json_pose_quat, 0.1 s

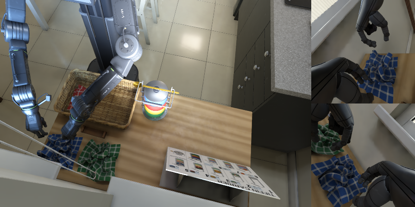R 654 -1 119, 3 1 -100, 93 38 3, 26, tips 13 20 104, 20 58 105, 5 59 105, -9 34 56, -18 33 50. L 638 128 119, 3 -2 -100, -82 57 -4, 26, tips 12 -20 104, 20 -59 106, 5 -59 105, -8 -34 55, -18 -33 50. Base. Camera 839 524 1069, -42 -5 -91, -22 97 4
{"right": {"position": [0.654, -0.001, 0.119], "rotation": [0.011, 0.558, 0.830, 0.011], "gripper": 0.026, "thumb": [0.013, 0.020, 0.104], "index": [0.020, 0.058, 0.105], "middle": [0.005, 0.059, 0.105], "ring": [-0.009, 0.034, 0.056], "little": [-0.018, 0.033, 0.050]}, "left": {"position": [0.638, 0.128, 0.119], "rotation": [0.008, -0.462, 0.887, -0.017], "gripper": 0.026, "thumb": [0.012, -0.020, 0.104], "index": [0.020, -0.059, 0.106], "middle": [0.005, -0.059, 0.105], "ring": [-0.008, -0.034, 0.055], "little": [-0.018, -0.033, 0.050]}, "base": [0.000, 0.000, 0.000]}

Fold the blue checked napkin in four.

{"right": {"position": [0.654, 0.000, 0.093], "little": [-0.017, 0.033, 0.050]}, "left": {"position": [0.638, 0.129, 0.093], "thumb": [0.012, -0.020, 0.105], "index": [0.020, -0.059, 0.105]}}
